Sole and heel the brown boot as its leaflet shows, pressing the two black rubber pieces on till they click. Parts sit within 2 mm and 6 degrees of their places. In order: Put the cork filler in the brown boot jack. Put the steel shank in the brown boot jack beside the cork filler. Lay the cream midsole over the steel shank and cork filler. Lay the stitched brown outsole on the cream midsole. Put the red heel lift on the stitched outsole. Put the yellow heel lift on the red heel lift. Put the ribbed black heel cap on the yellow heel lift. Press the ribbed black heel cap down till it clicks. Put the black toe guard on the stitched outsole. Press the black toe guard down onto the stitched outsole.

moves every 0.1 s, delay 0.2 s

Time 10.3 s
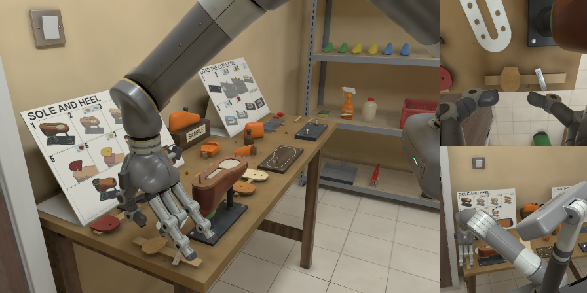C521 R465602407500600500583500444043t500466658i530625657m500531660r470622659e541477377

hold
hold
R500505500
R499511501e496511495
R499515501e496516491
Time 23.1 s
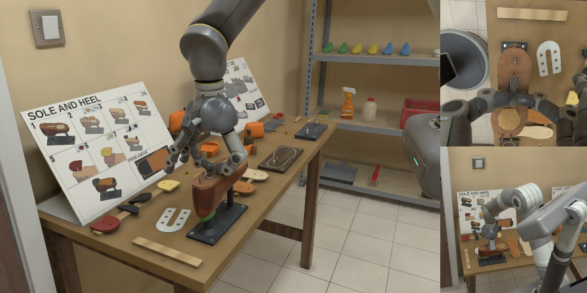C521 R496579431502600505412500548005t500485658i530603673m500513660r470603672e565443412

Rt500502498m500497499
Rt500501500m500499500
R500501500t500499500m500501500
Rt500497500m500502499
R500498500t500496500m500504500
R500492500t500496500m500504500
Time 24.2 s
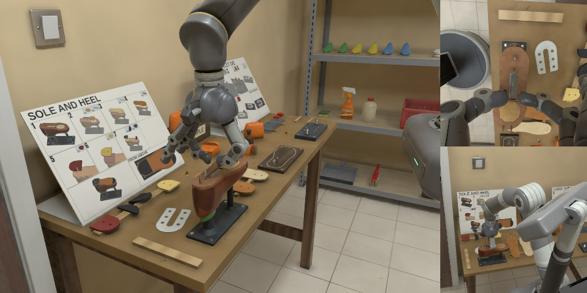C521 R496573431502600505412500548014t500480658i530616664m500517660r470615664e569440412

Ri500505496r500504496
hold
Rm500501501r500503498
Rt500492509i500495504m500509508r500500499
Rt500472519i500486511m500531519r500489508
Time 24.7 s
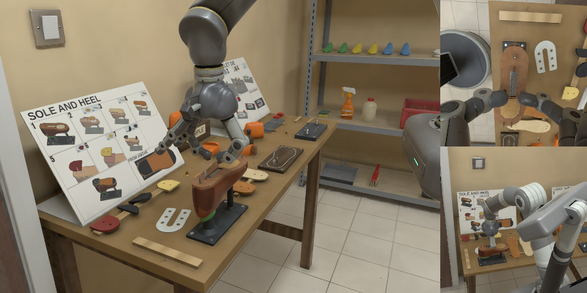C521 R496572431502600505412500548014t500480658i530624657m500517660r470620661e569440412

Rt500446520i500478515m500549519r500476515
Rt500440510i500475515m500556509r500473516
Rt500458501i500479510r500480510
Rt500478497
Rt500489496i500495502m500511497
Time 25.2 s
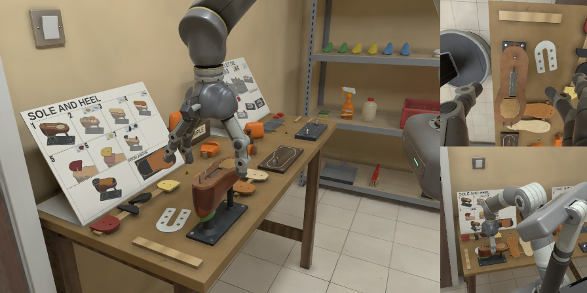C521 R496572431502600505412500548138t500419679i530596676m500580680r470594676e569440412

hold
R501500501t500500498i500494500m500498499r500495500
R506501506500501501500t500510499i500487500m500488500r500487500
R512503513500502501500t500511500i500488500m500488500r500488500
R520504522501505502500t500510500i500488500m500489500r500488500
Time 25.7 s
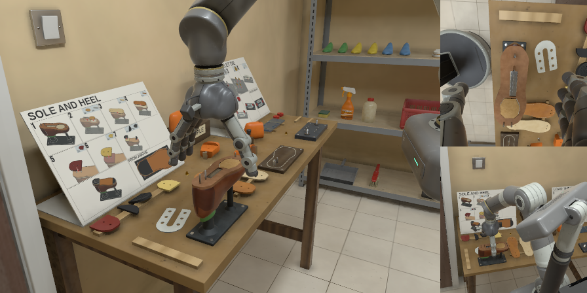C521 R497573432502600505412499548146t500414676i530584678m500583678r470584678e570440412

R525506531502508504500t500507500i500488500m500489500r500488500
R527507537502511506500t500506499i500488500m500489500r500488500
R526509542502514507500t500506499i500488500m500489500r500488500
R522509545502517509500t500507499i500488500m500489500r500488500
R517510546502520511500t500508500i500488500m500489500r500488500
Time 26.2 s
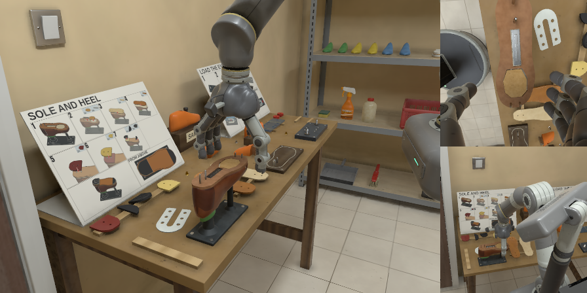C521 R510576450494600508422491562115t500426676i530564678m500565678r470564678e576436417

R512510547502522512500t500509500i500488500m500488500r500488500
R509510547501522513500t500510500i500488500m500488500r500488500
R505510541500520512500t500511500i500495500m500490500r500495500
R502511534500518511500t500511500i500495500m500495500r500495500e497505521
R500511529500517510500t500511500i500496500m500497500r500496500
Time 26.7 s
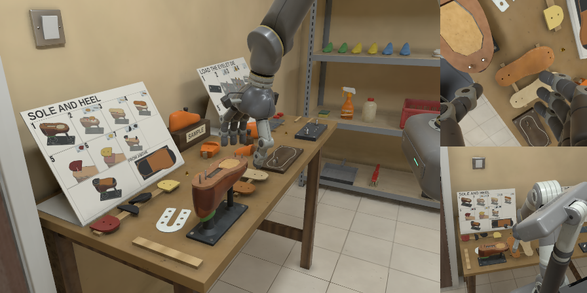C521 R515582475477596515456476587085t500438676i530548678m500547678r470548678e578437428

R498511525499515509500t500511500m500498500
R498511522498512509500t500501500i500499500r500499500
R497510520498511509500t500503500i500497500m500497500r500497500
R496510518498512508500t500504500i500499500m500499500r500499500
R494512517498512508500t500503500m500499500r500499500
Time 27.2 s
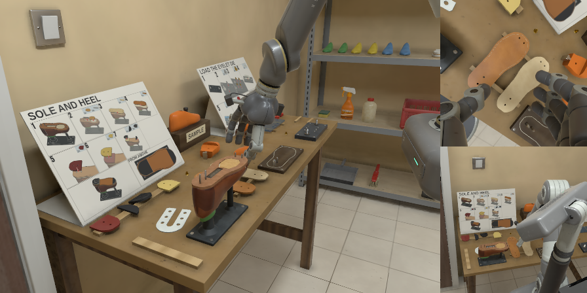C521 R515587488467593520483474595072t500449676i530544678m500544678r470544678e578439440

R493514517497511509500t500502500m500501500r500501500
R493515518497512510500t500502500m500499500r500499500e516518545
R492513517497511509500t500503500m500501500r500501500e513519538
R491513513497510508500e512519534
R494510509498507506500
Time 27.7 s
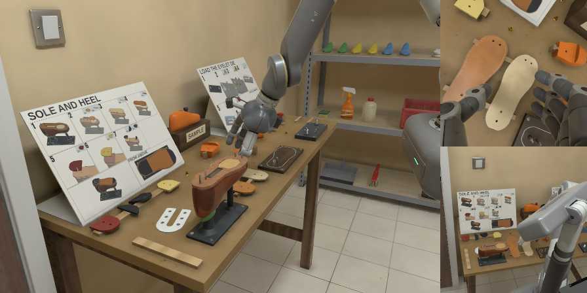C521 R511595498459588524510478597068t500452676i530543678m500543678r470543678e584447460

R497504504499503503500
hold
R499500499
hold
hold
